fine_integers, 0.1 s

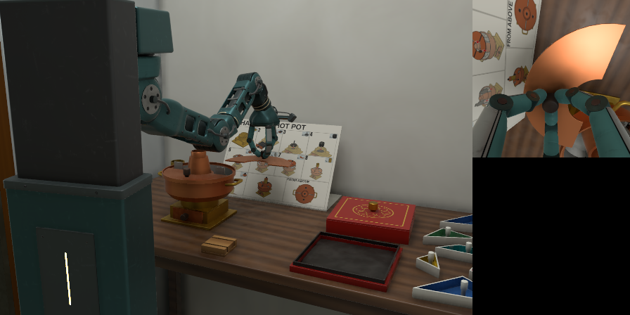R 683 -148 193, 0 0 -100, -88 47 0, 15, tips 0 -16 152, 12 7 152, -15 9 152. Base. Camera -832 -505 542, 93 28 -23, 29 -96 0
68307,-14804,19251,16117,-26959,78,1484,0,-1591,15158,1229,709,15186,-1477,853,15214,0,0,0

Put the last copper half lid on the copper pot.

66957,-10680,21640,16101,-26924,25,49,0,578,13886,-1463,-786,13192,1314,-842,13127,-8,0,-2
